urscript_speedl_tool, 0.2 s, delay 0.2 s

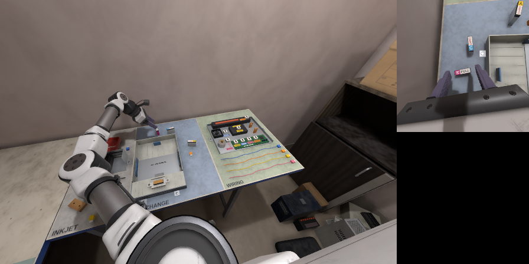R -269 516 604, 48 84 24, 47 -1 -88, 57. Base. Camera 604, 0 70 72, 100 0 0

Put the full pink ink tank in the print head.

speedl(in_tool([0.001, 0.001, 0.003, 0.00, 0.00, 0.00]), a=5)
rq_move(123)
set_base([0.000, 0.000, 0.00])
